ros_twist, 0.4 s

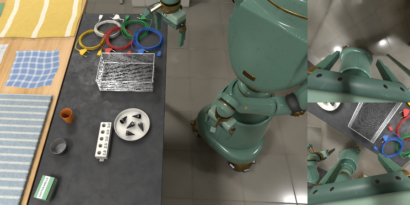R 356 -270 1093, 0 0 -100, 0 -100 0, 110. L 346 36 741, 0 0 -100, 0 -100 0, 110. Camera 857 235 1774, -33 -41 -85, -74 67 -4

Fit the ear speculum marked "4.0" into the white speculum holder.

right_twist: {linear: {x: 0.000, y: 0.000, z: 0.000}, angular: {x: 0.00, y: 0.00, z: 0.00}}
right_gripper: {position: 0.110}
left_twist: {linear: {x: 0.001, y: 0.003, z: -0.013}, angular: {x: 0.00, y: 0.00, z: 0.00}}
left_gripper: {position: 0.110}
